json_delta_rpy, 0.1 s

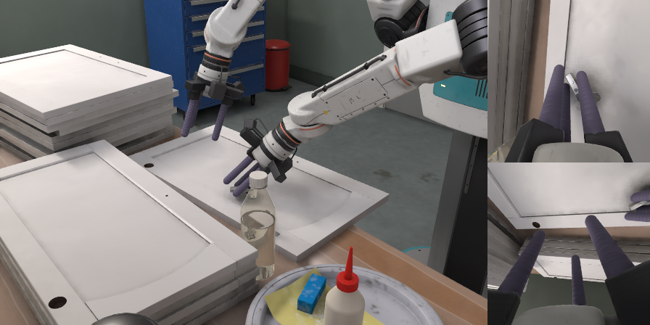R 593 -420 136, 30 -10 -95, -68 68 -28, 74. L 587 -286 42, 49 -47 -74, -86 -37 -35, 25. Camera 1198 503 610, -56 -69 -45, -77 63 -1

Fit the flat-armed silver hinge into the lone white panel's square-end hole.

{"left": {"position": {"x": -0.2, "y": 0.4, "z": 0.3}, "rotation": {"roll": 0.0, "pitch": 0.1, "yaw": 0.0}, "grip": 0.30}}
